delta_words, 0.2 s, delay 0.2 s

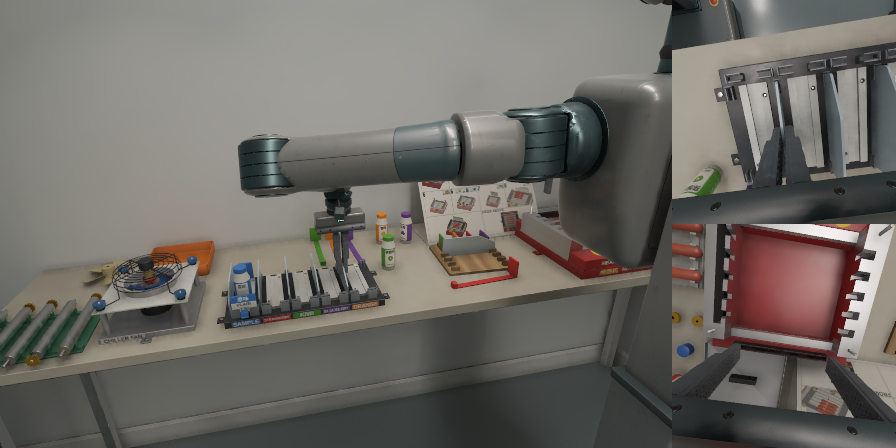R 739 432 1274, 0 100 0, -98 0 -18, 128. L -13 533 982, 0 100 0, -98 0 -17, 6. Base. Camera 601, -2 38 93, 100 6 0

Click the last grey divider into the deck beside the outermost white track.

R left 2 up 1 away 1 L up 1 away 1 tipaway 0 open 10 B500500499
